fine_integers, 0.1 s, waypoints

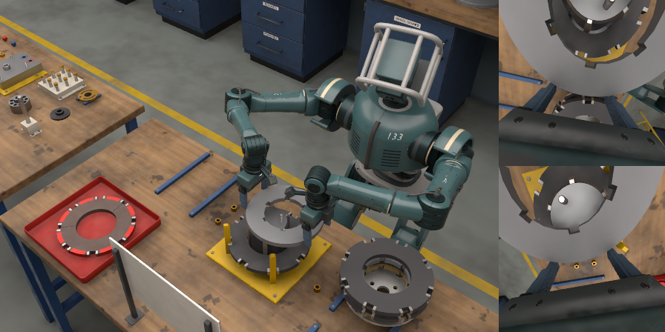R 461 -213 215, 0 -3 -100, 100 2 0, 90. L 454 25 213, -2 5 -100, -100 -3 2, 90. Base. Camera 1388 624 1490, -54 -50 -68, -66 75 -3
46095,-21305,21458,21822,22327,-332,8990,45419,2541,21282,-22367,21733,733,9002,0,0,0

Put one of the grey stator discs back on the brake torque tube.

46796,-25692,18898,21581,22891,-57,8903,46746,-3848,18804,-22948,21396,61,8902,17,-3,0
